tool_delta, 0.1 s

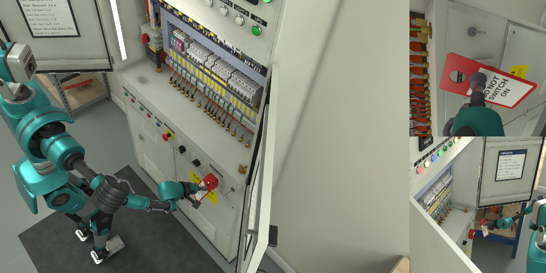R 29 1196 710, 79 48 37, -17 76 -62, 0. Camera 2087, 2 77 64, 100 -2 0

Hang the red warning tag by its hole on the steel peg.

R512528513511500490500
